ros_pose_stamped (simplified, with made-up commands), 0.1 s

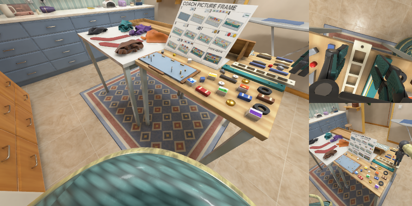R 755 -413 898, 0 0 -100, -91 42 0, 64. Base. Camera 110 29 1135, 62 25 -74, 38 -92 0
pose: {position: {x: 0.7549, y: -0.4134, z: 0.8980}, orientation: {x: 0.540, y: -0.842, z: -0.001, w: 0.002}}
gripper: {position: 0.0645}
base: {forward: 0.0000, left: 0.0000, turn_left: 0.000}

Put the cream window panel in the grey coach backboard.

pose: {position: {x: 0.7785, y: -0.3613, z: 0.9004}, orientation: {x: 0.539, y: -0.842, z: 0.000, w: 0.002}}
base: {forward: -0.0001, left: 0.0000, turn_left: 0.000}
